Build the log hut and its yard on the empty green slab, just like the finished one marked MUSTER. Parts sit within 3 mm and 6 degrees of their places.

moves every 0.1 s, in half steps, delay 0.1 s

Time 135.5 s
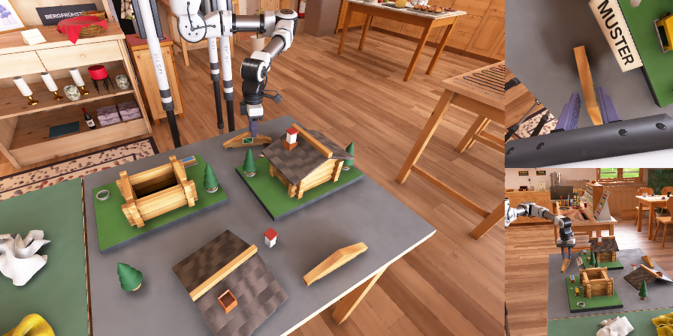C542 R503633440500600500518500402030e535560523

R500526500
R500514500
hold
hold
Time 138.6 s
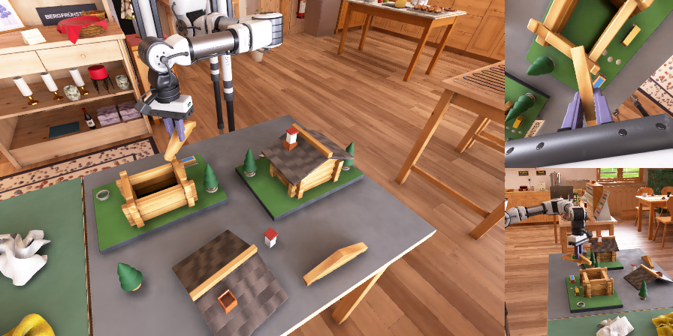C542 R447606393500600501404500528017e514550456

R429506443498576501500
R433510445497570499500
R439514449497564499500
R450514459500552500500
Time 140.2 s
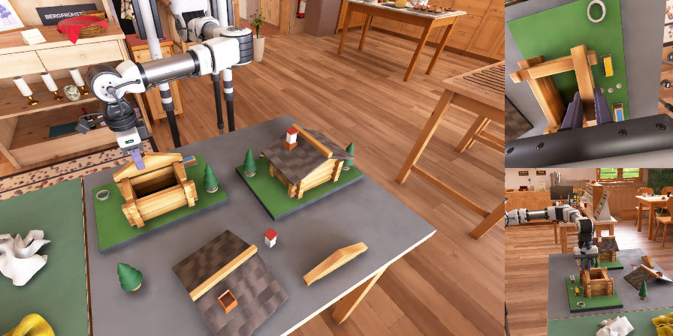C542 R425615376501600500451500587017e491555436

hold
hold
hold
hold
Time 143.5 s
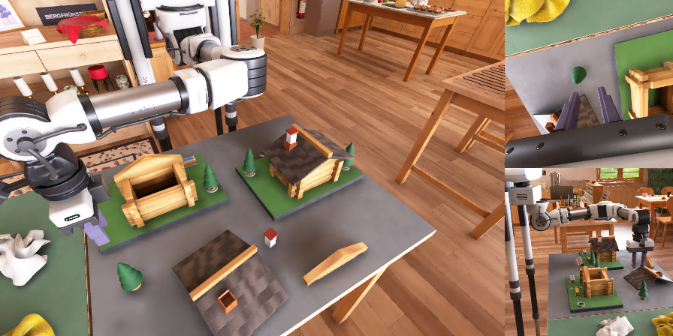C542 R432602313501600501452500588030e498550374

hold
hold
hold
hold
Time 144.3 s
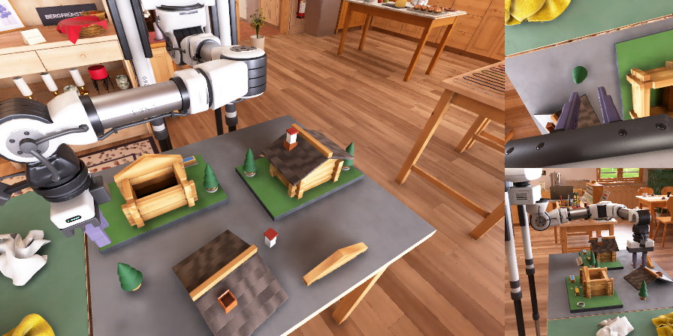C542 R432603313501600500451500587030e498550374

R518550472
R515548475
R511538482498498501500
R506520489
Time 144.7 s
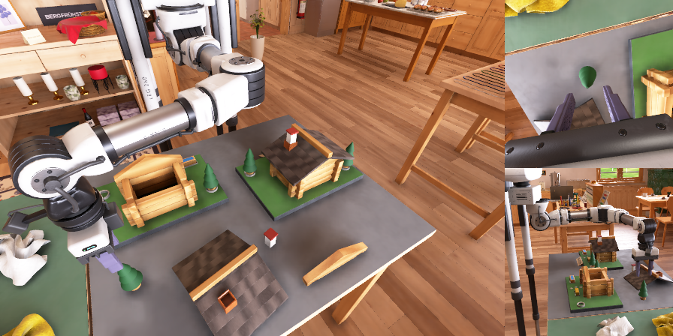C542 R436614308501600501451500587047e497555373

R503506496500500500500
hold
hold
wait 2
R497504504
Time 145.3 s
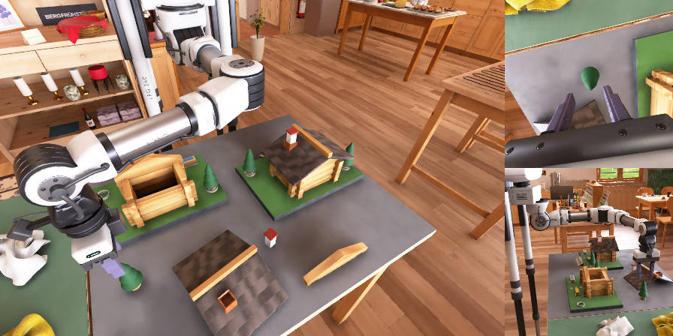C542 R436615307500600500451500587047e497557373

R494510505
R495528503
R498544501
R500550500
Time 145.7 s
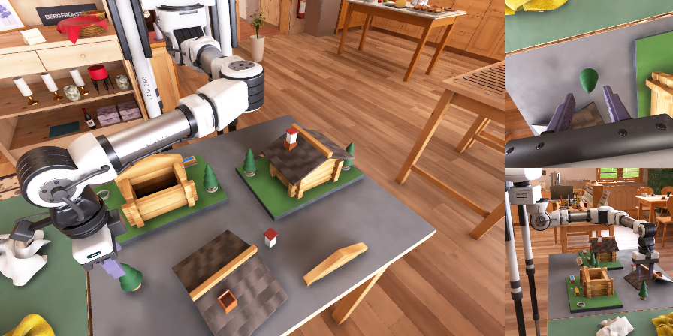C542 R436618307500600500451500587047e497558373

R500546500
R500542500
R501538502
R500534500
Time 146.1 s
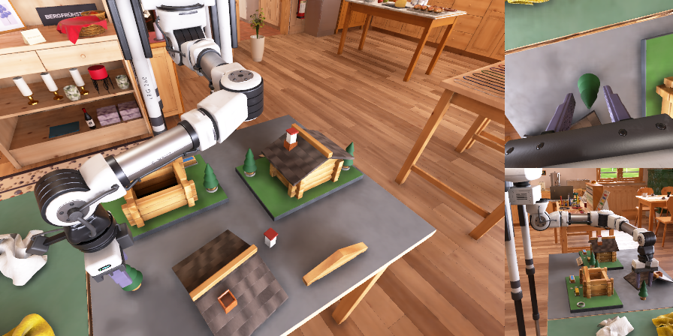C542 R436628307500600500451500587047e496563373

R500526500
R500514500
hold
R500500500
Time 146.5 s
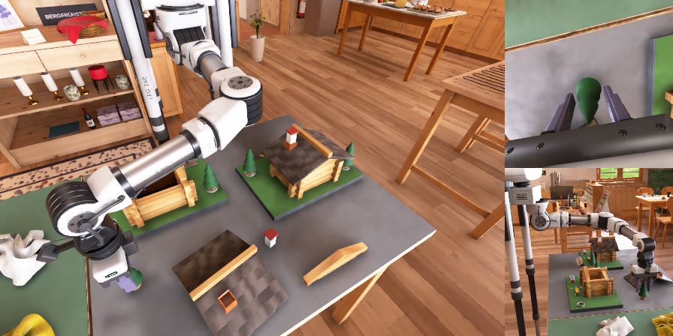C542 R436634307500600500451500587047e496566373

R500500500500500500460
R500500500500500500460
R500500500500500500460
R500500500500500500461
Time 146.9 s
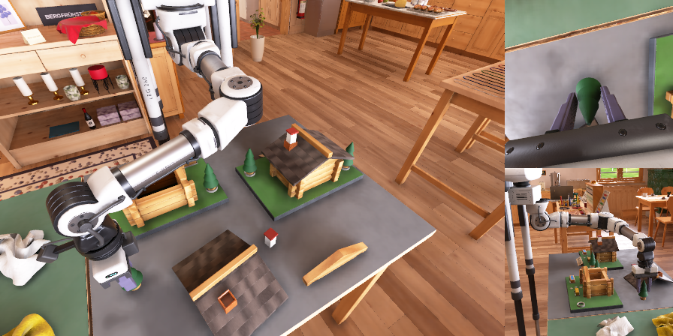C542 R436634307500600500451500587034e496566373

hold
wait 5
R500470500
R496444502
R480440514
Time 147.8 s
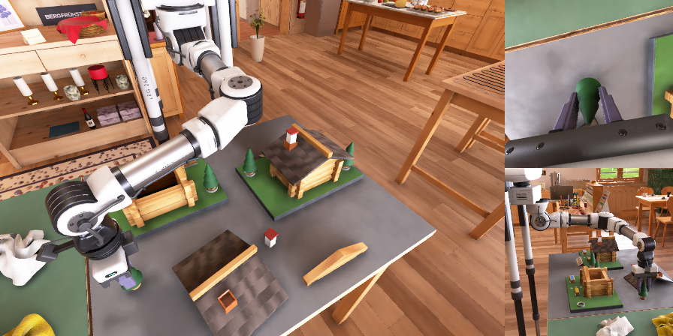C542 R436632307500600500451500587033e496564373

R460454527
R436474543
R420486555
R415492564
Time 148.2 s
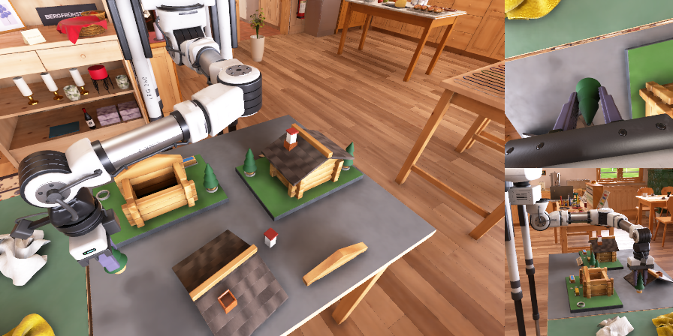C542 R427621313500600500451500587033e495559372

R418494569e474502486
R425496575e474504488
R431498583e475502489
R439500588e481500491
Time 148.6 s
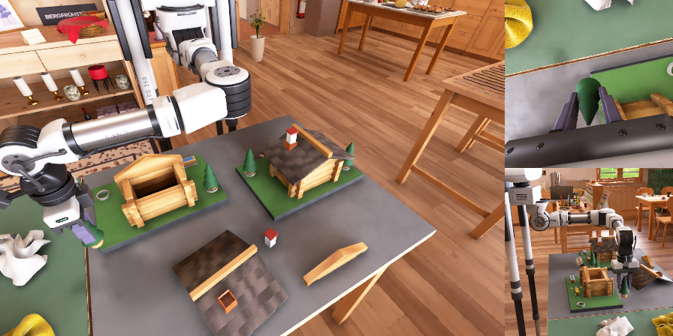C542 R410620327501600500451501587033e489559369

R446502593e481502493
R455504598e481506493
R463506601502502499500
R470510596
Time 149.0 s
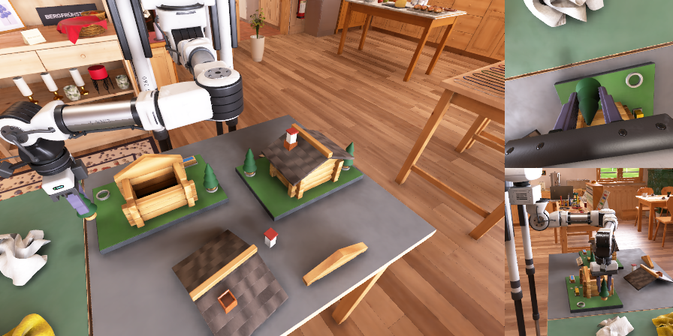C542 R398620347501600499451501587033e485559368

R476512586
R482512570
R489510552
R495506527
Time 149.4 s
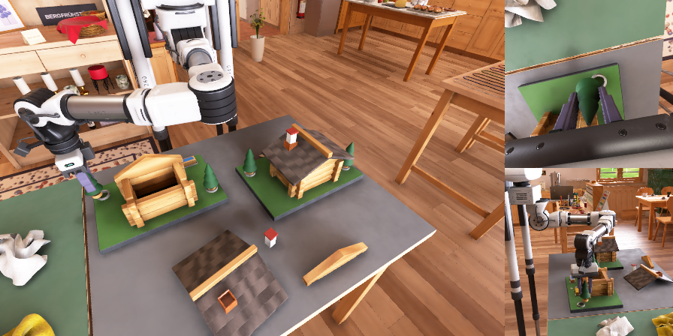C542 R392623366501600499452501588033e481560366

R498502510
hold
hold
R502510499
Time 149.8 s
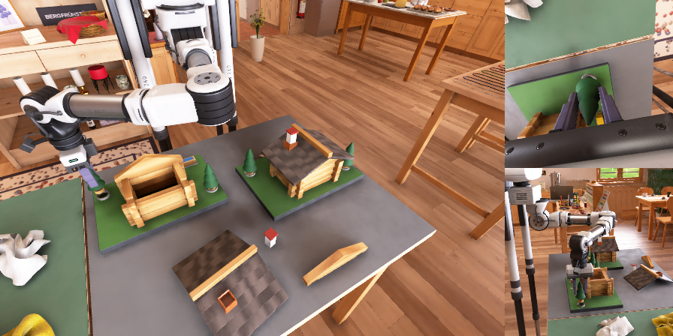C542 R391624370501600500452501588033e481561366

R504518500
R503520501
R500518500
R500516500
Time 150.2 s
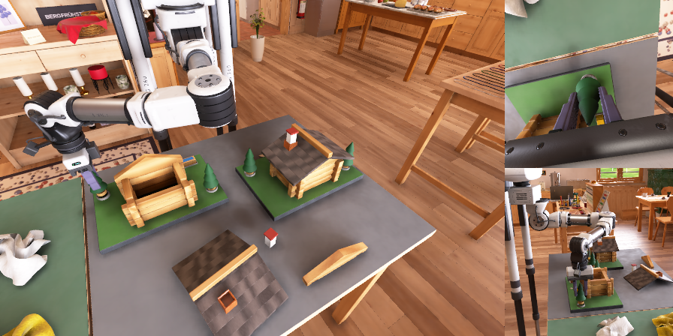C542 R392627370501600500452501588033e481562366

R500512500500500500515
R500506500
R500502500
hold
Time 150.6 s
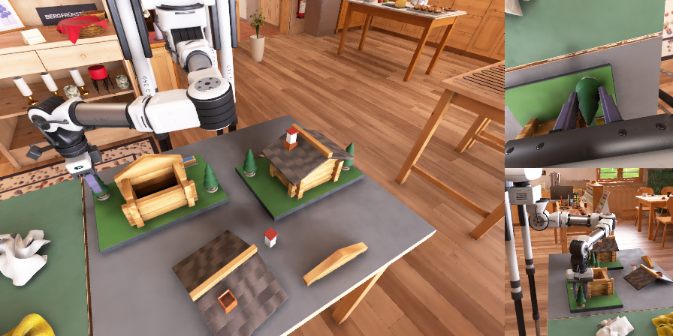C542 R392629370501600500452501588033e481563366

hold
hold
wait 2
R500462500
R500424500
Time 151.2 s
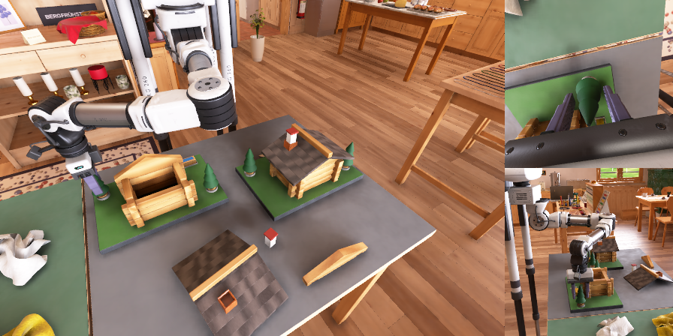C542 R392629370501600500452501588048e481563366

R500416500
R505428497e508470503
R532438487e535480513
R564446477500500500482e563482526
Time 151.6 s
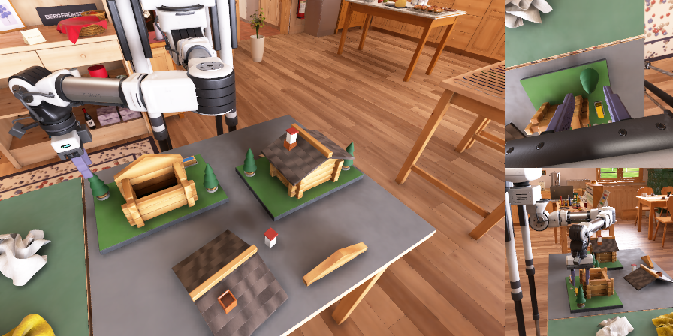C542 R393612369501600499452501588048e482555367

R585462469
R594480465
R599488463
R599490463
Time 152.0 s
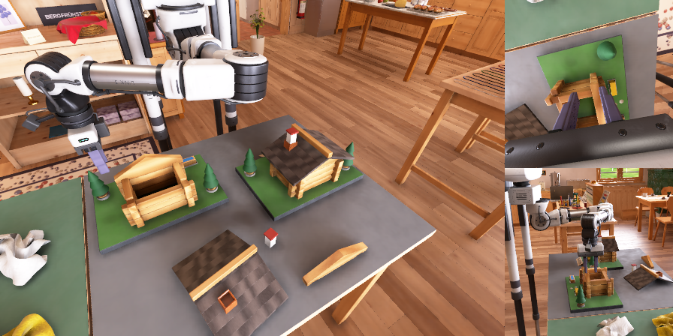C542 R412604362501600499452501588030e498553374

R599496463
R599504463
R598512463
R598516463
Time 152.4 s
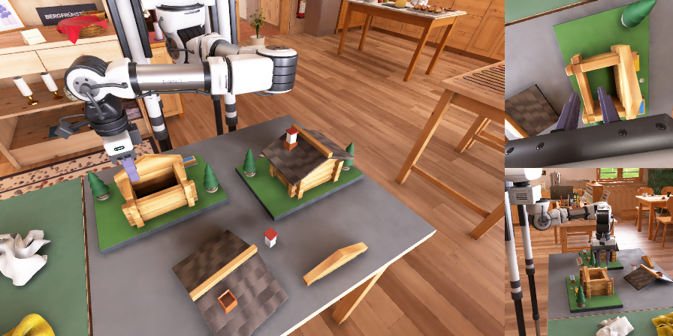C542 R434604355501600500452501588030e515554387

R599516463500502500500e548524555
R599516463e543520555
R598518463e536514549
R599518465
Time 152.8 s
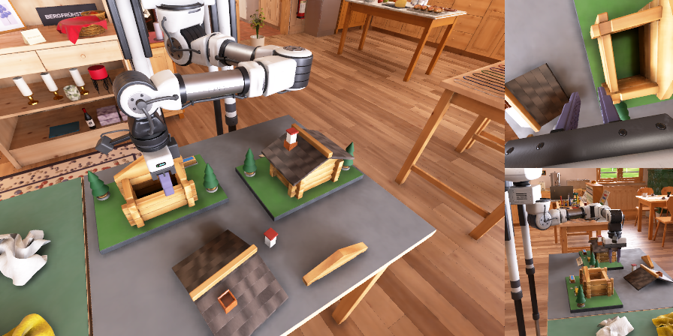C542 R455608347500600500453500588030e526557399

R598518463
R599520463
R599520463
R598518463
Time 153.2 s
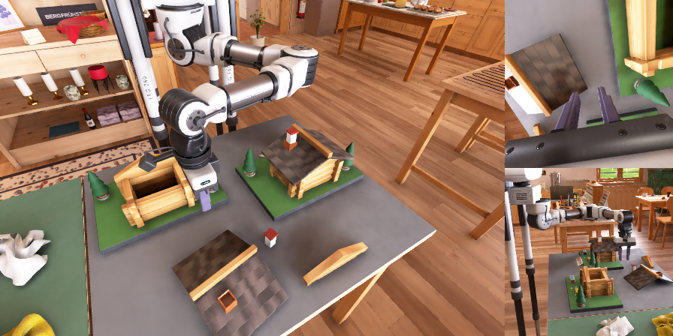C542 R477612339500600500453500588030e531560409

R598520463
R599520465
R599520465
R598520463
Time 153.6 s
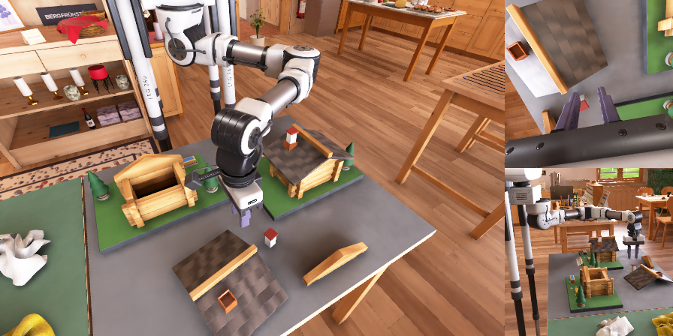C542 R498616332500600501453499588030e534561413

R598522463
R598522463
R599522463
R598522463
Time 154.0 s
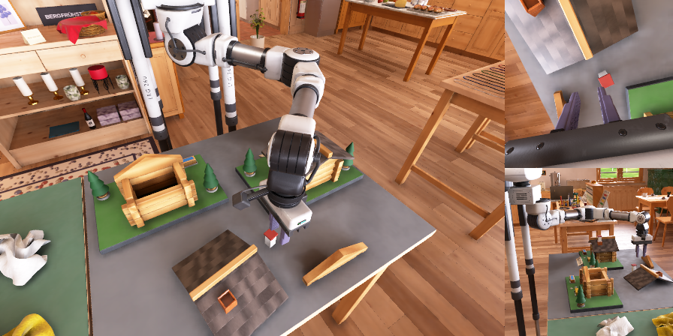C542 R520621324500600501452499588030e533563413

R592520466
R582518468
R565514474
R546510481
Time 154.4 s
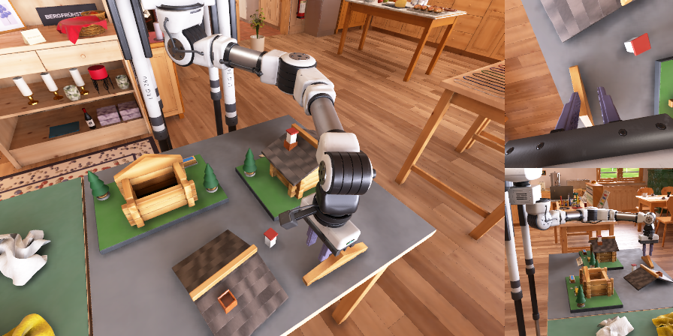C542 R539625317499600501452499588030e530564407

R524506489
R507502497
R500500500499500498500
hold
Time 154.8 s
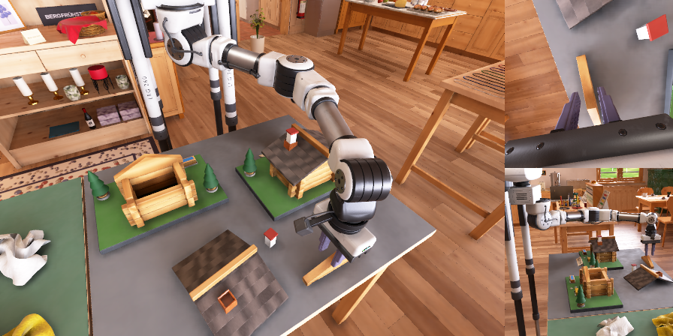C542 R543626315499600501452499588030e528564404

R499500498
R499504494
R498510492500502500500
R497524495
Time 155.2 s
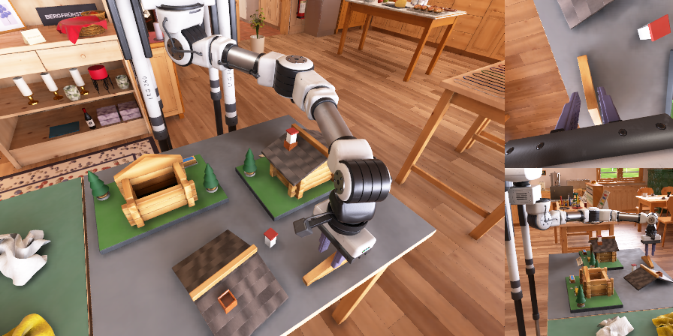C542 R543627315500600500453500588030e528564403

R499534498
R500538500
R500536500
R500530500
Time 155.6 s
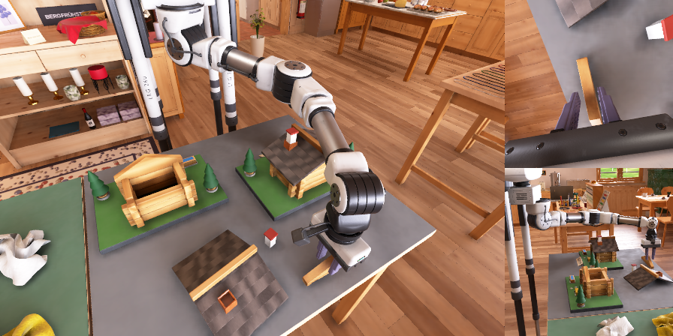C542 R543634314500600501453499588030e527568402

R500522500
R500514500
hold
hold
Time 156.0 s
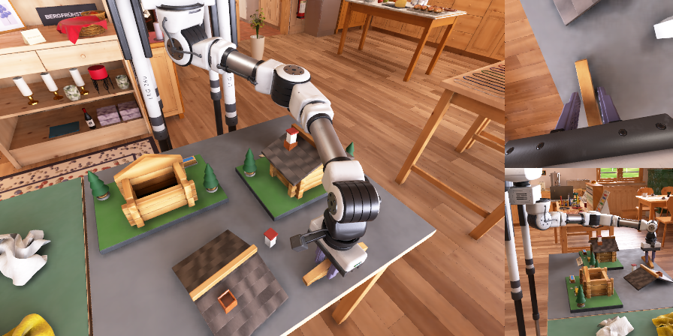C542 R543638314500600500453500588030e527570402

R500498500500500500470
hold
hold
hold
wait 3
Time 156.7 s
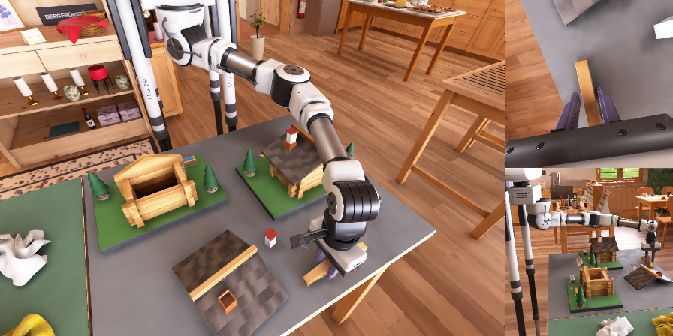C542 R543638314500600500453500588030e527570402

hold
hold
hold
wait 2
R500472500
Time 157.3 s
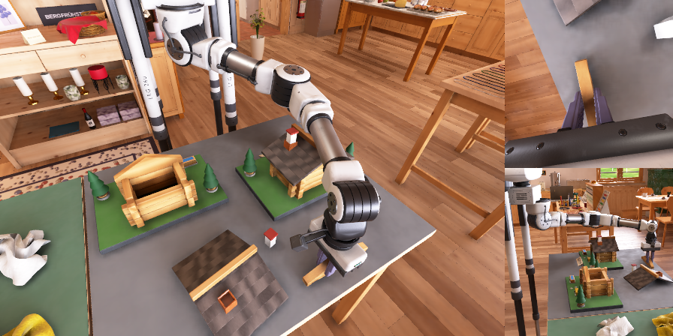C542 R543638314500600500453500588017e527570402

R496444502e507482506
R480438509e513480514
R458450515e516480521
R440448519
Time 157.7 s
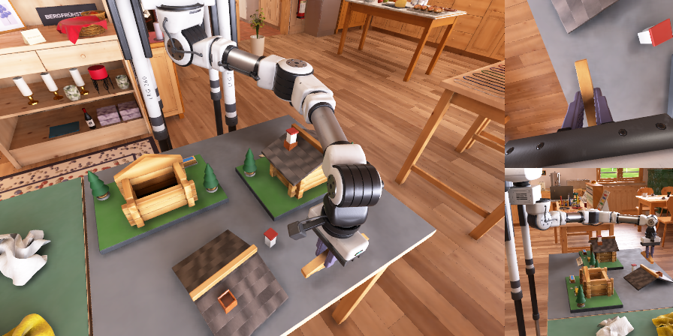C542 R540628315500600500453500588017e528567404

R427440523
R422438527501498502500
R419446529
R411464531
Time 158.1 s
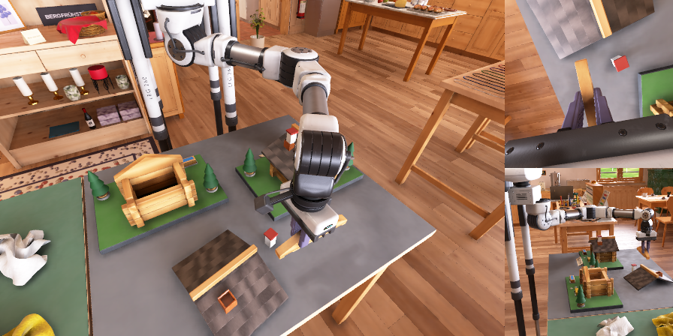C542 R525616321500600500452500588017e532561410

R405478533
R402486532
R401488533
R401488533
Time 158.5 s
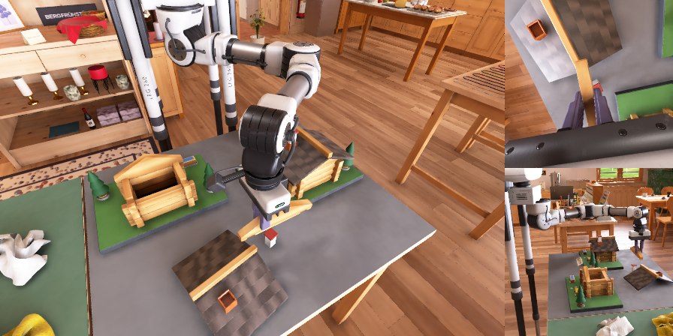C542 R504611327501600500452500588017e533559412

R401488533
R401490533
R401490535
R401490535500498500500e486500474
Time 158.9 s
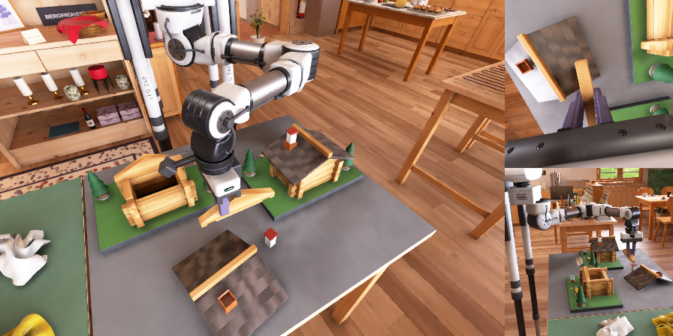C542 R483608335501600500452500588017e532557410

R401492533
R402494532
R403494534
R401494535
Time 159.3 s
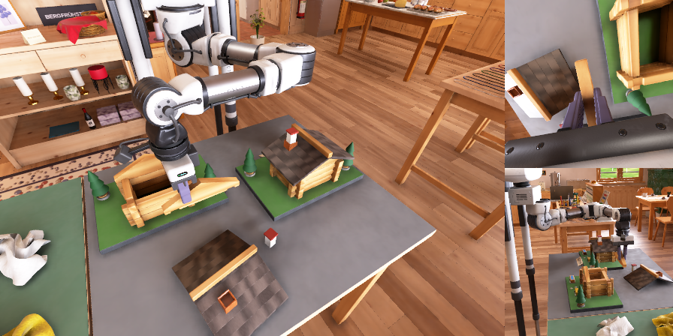C542 R462607342501600500452501588017e528557403

R403498534
R409506531
R419512529
R436514523
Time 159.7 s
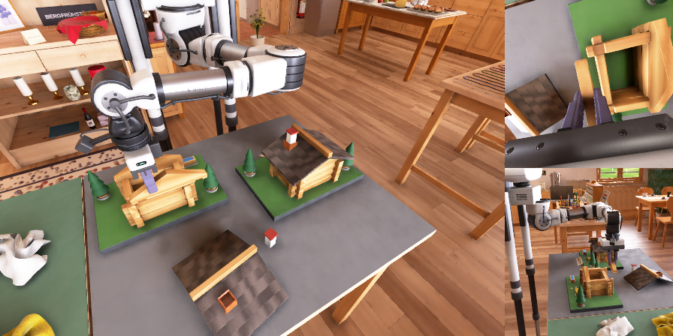C542 R441607348501600499452501588017e521555393

R453512517
R475506507
hold
R500500500
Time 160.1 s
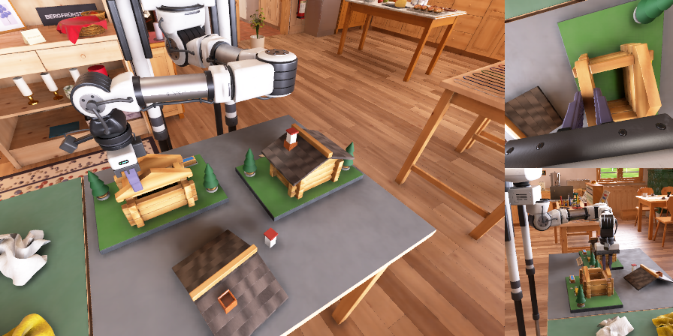C542 R433609351501600499452501588017e515556387

hold
R500502500
R500510500
R500518500e499518498
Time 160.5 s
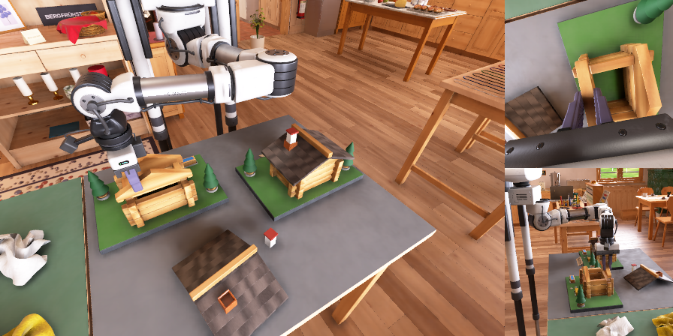C542 R433610351501600499452501588017e515556387

R501522502
R500522500
R500518500
R502512499500500500513
